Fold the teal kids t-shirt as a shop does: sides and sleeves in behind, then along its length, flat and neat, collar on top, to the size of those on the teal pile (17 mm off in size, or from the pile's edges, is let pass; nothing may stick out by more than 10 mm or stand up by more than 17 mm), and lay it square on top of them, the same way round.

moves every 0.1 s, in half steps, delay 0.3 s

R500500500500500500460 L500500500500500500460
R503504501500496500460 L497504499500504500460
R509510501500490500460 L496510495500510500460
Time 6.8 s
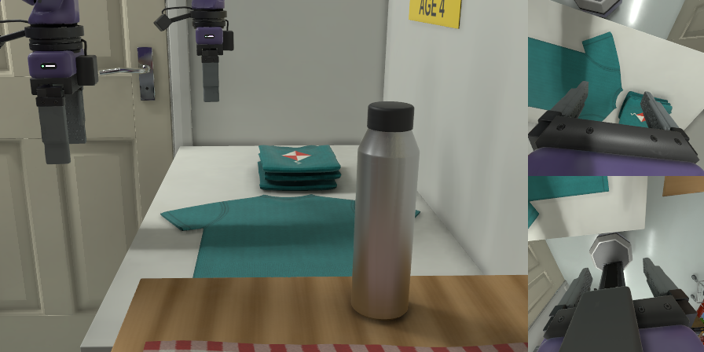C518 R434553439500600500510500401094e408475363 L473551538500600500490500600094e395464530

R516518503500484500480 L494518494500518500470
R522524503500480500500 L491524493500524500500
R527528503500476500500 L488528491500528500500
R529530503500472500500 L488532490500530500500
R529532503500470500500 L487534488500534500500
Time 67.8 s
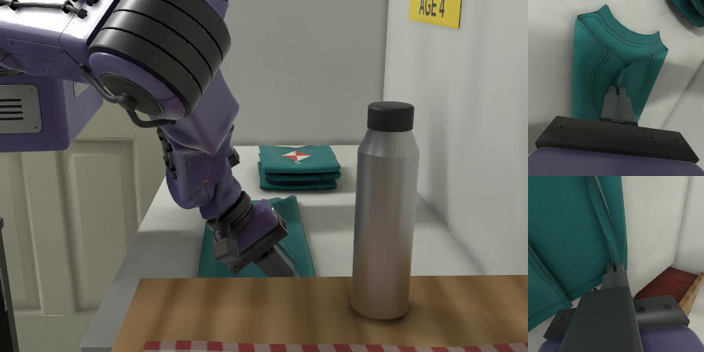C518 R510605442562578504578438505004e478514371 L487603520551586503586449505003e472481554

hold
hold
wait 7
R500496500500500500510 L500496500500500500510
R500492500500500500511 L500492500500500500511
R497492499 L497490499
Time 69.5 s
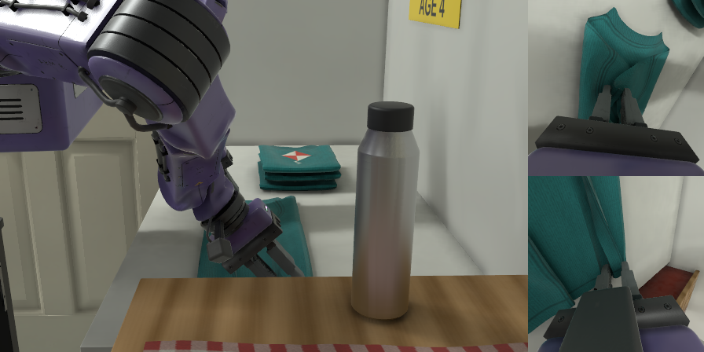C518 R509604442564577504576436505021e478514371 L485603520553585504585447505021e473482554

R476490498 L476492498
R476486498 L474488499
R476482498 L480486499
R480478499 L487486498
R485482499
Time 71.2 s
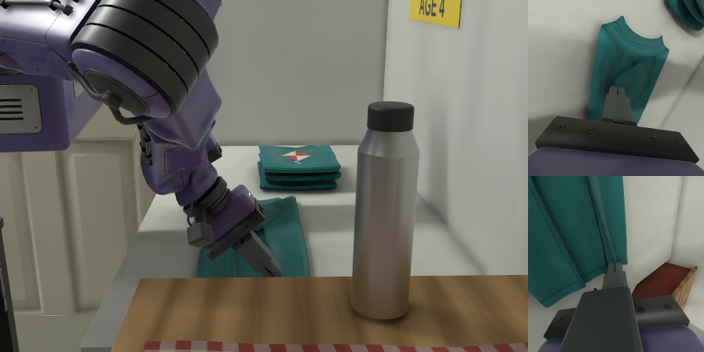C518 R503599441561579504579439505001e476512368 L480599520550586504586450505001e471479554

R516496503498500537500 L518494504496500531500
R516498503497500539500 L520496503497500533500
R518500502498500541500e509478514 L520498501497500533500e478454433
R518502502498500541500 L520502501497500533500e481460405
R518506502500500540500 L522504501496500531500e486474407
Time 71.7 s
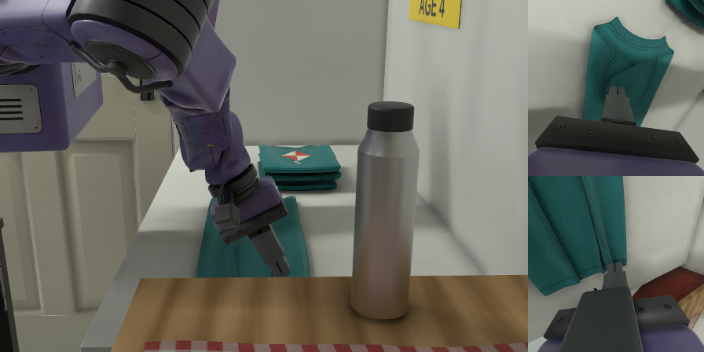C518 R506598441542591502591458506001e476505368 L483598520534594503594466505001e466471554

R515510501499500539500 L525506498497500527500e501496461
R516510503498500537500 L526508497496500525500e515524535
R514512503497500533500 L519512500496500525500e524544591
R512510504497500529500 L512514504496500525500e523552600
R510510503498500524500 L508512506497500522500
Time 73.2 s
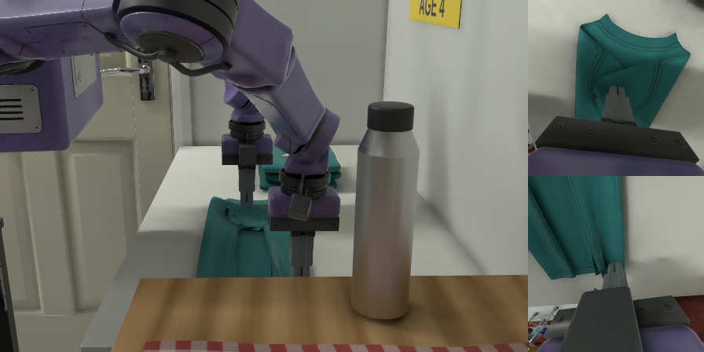C518 R512601442497600500600503506001e482503377 L490601521498600500600502506001e467473557

R497512499 L496512499
R498516501 L496516499
R500518500 L496518499
R500518500500502500500 L496518499
R499516498 L496516501
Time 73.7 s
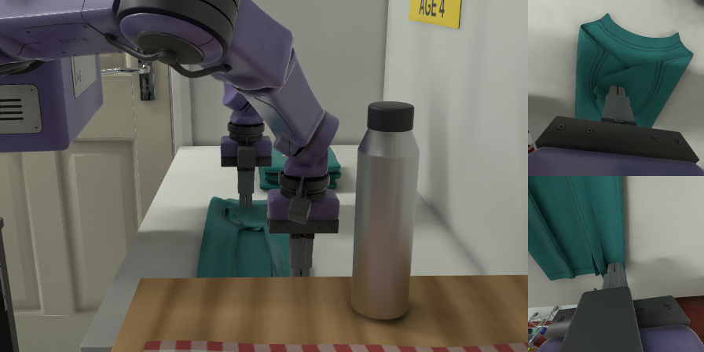C518 R511602442497600500600503506001e482503377 L489602521498600500600502506001e468474556

R497514499 L498514501
R497510499 L498510501
hold
hold
hold
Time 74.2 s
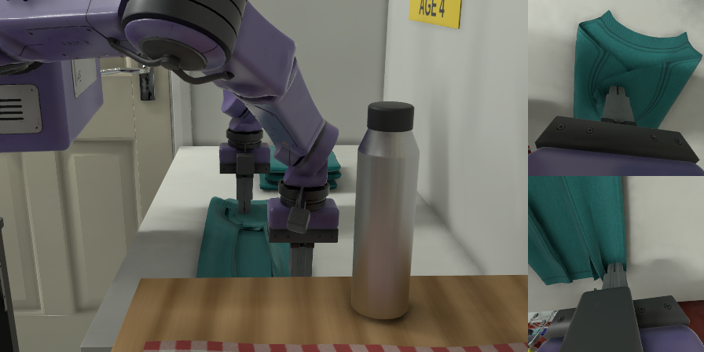C518 R511606442497600500600503506001e483505378 L489605521498600500600502506001e469475554

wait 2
R500502500
L500502500
hold
R500502500 L500504500
hold
R500502500
hold
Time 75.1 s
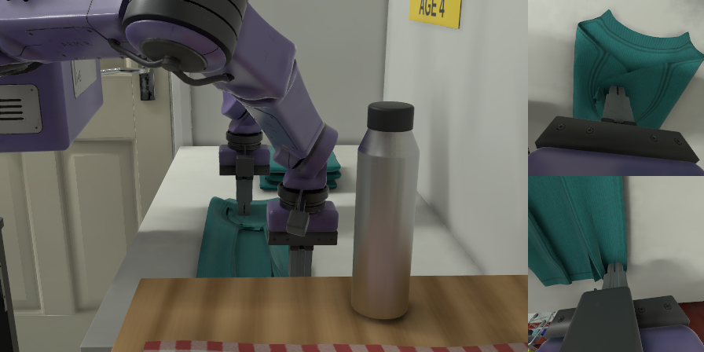C518 R511606442497600500600503506001e483505378 L489606521498600500600502506001e470476553

R500502500 L500502500
hold
R498502501 L498502501
R496502501 L496502499
R494504500500500500507 L493502498498500501508
R492502501 L491502499
R491502499500500500508 L491500499500500500506
R491502499 L489502500
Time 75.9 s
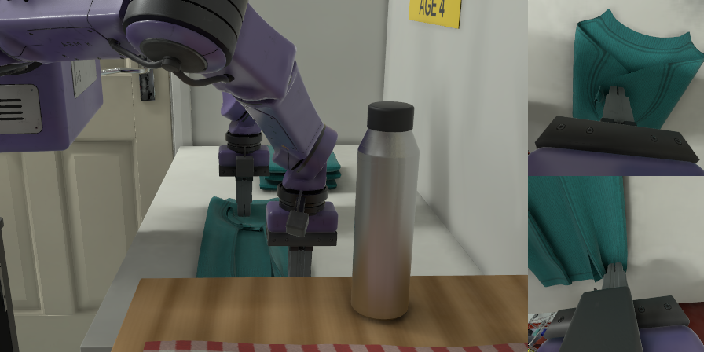C518 R511607442497600500600503506001e483505378 L488606521498600500600502506003e470476553

R493502498500500500506 L489502500500500500507
R491502499 L489502500
R491502499500500500506 L489502500500500500506
R491502499 L489502500
R491504499500500500506 L489502500500500500507
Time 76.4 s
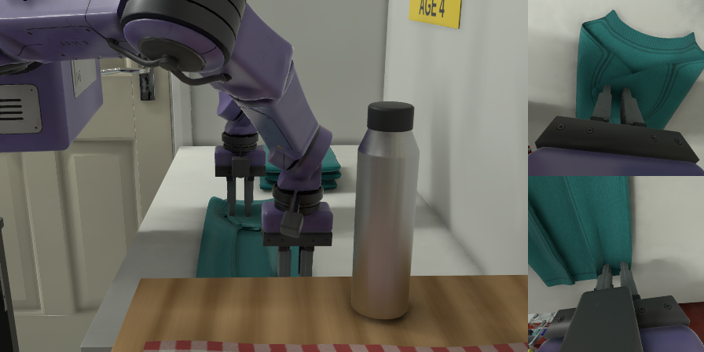C518 R509607442497600500600503506018e483505378 L486606521498600500600502506020e470475552

R491502499 L489502500
R491502499500500500507 L491502499500500500507
R491502499 L489502500
R491502499500500500505 L491502499500502500506
R491502499 L489502500
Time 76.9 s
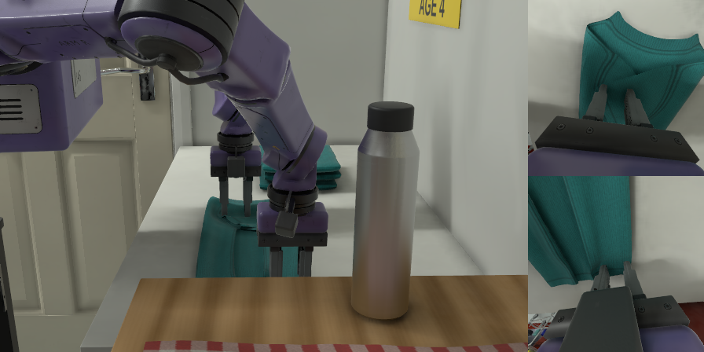C518 R508607442498600500600502506035e483505377 L484606521498600500600502506039e470474550

R491502499500500500506 L491502499500500500507
R494502500 L492502501
hold
hold
hold
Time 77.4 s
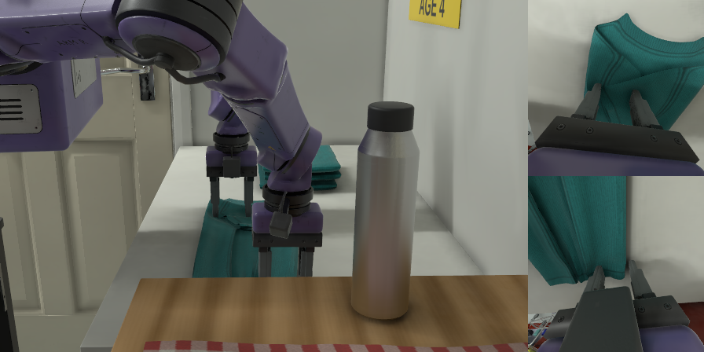C518 R506607441497600500600503506046e482505377 L483606520499600500600501506052e469473548

R500490500
R500480500
R500470500
R498470501500500500519
R488476502
R479486501499502498500
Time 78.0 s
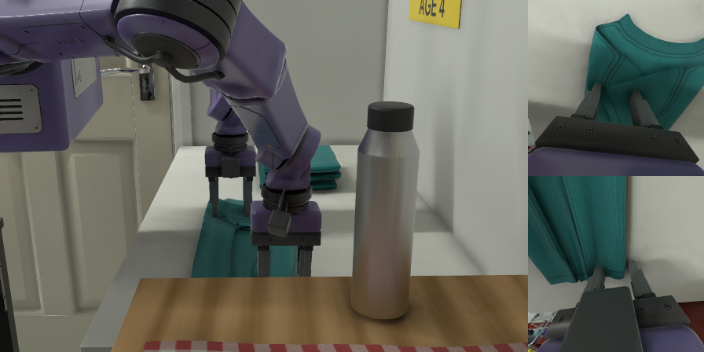C518 R505606441497600500600503506046e482504376 L482606520499600500600501506052e469473548

R467494501
R458498502501504497500
R452498502501504497500e489502487
R450500503501506497500
R454500502499504498500
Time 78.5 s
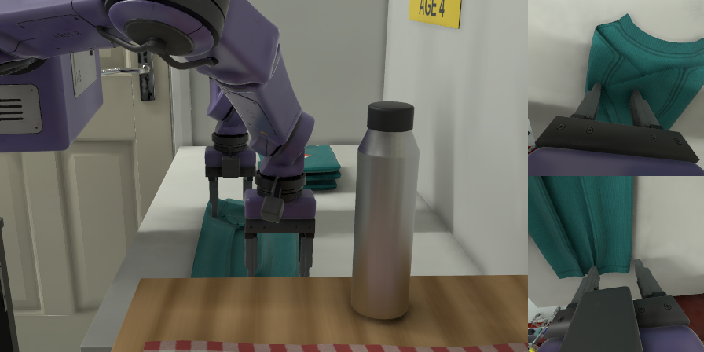C518 R503602441498600500600502505065e481501375 L482606520499600500600501506052e469473548

R460500502499504498500
R475510501
R485520501
R494526500
R498526501
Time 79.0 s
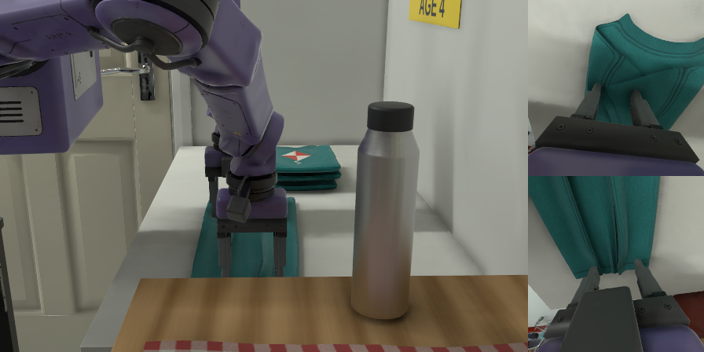C518 R494601442500600500600500502065e479501373 L482606520499600500600501506052e469473548

hold
hold
hold
hold
hold
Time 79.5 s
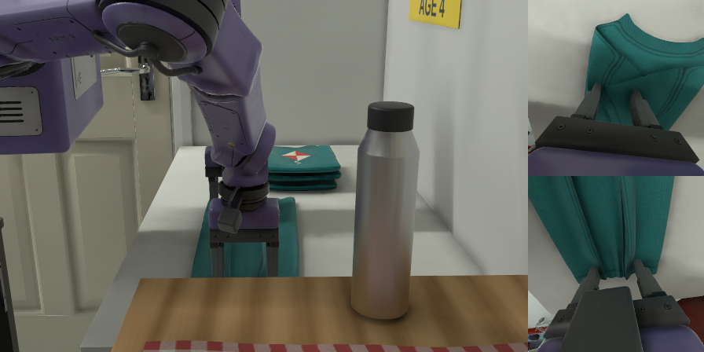C518 R492606442500600500600500501065e480503374 L482606520499600500600501506052e469473548

R500502500
R500504500
R500506500
R501508502
R501508502
R500508500
R500506500
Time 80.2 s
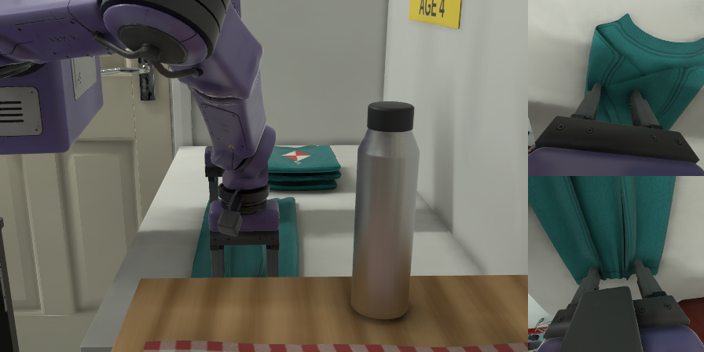C518 R492606442500600500600500501065e480503374 L482606520499600500600501506052e469473548

hold
R500504500
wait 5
R502506499
R504506501500500500504
R506504500
R506504500500500500505
R508504499
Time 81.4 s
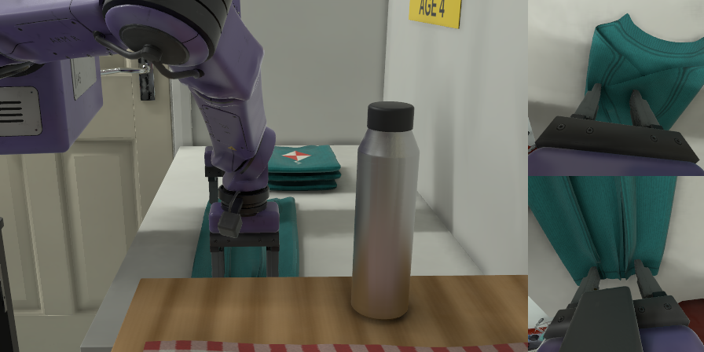C518 R492607442500600500600500501065e481503375 L482606520499600500600501506052e469473548

R506506500500500500504
R508504499
R508504499500500500504
R508504499
R508506499500500500504
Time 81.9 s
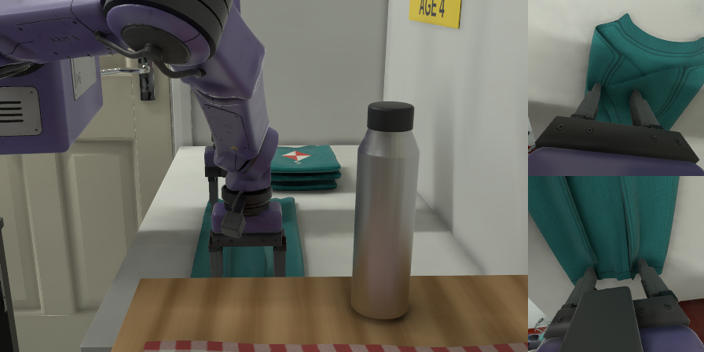C518 R493607442500600500600500502077e481503375 L482606520499600500600501506052e469473548

R508506499
R506504500500500500504
R508504499
R506506500500500500504
R506506500
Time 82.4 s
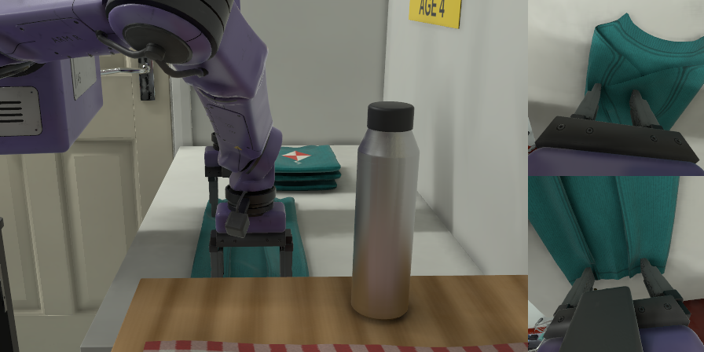C518 R494607442500600500600500502085e481503375 L482606520499600500600501506052e469473548

hold
hold
R502490499 L502488499
R502476499 L501474497501502502490
R502462499 L504468488500506500490
R500456500500502500490 L507472478500514500490
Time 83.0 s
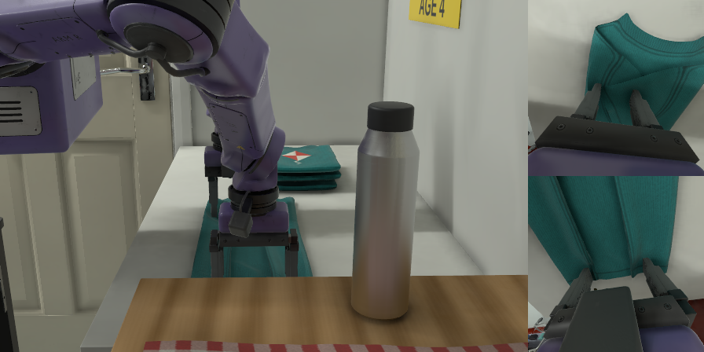C518 R495607442500600500600500502093e481503376 L482606520499600500600501506052e469473548

R496464499500508500460 L511478466498520501500
R494476500500514500460 L515482459500524500500
R492488501500522500468 L518482451500528500500
R489492500500526500500 L522480448500532500500
R489492500500530500500 L520478444500534500500
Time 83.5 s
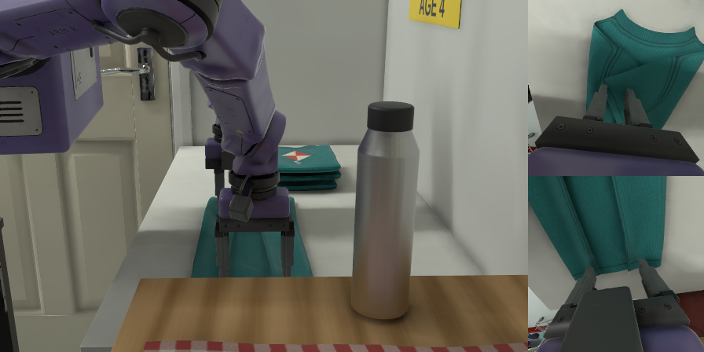C518 R495601442500600500600500501064e480499374 L483602518499600500600501500032e467471551

R487490498500532500500e495496493 L521476441498536501500
R485488501500536500500 L523476439500536500500
R483488500500538500500 L526476436500538500500
R485488499500540500500 L526476431500540500500
R485488499500542500500 L526476429498542501500e514522486
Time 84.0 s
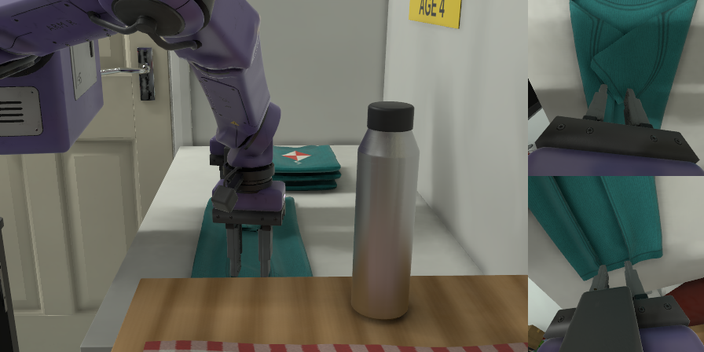C518 R494598442500600500599499483032e479497374 L487598508498600500598502479032e468473550

R483488500500542500500 L527476427497544499500e516526486
R483486500500544500500 L527478427497544499500
R481486500500546500500 L529478426499546498500
R481486500500546500500e493492492 L528480424500546500500
R481486500500548500500 L528482424500546500500
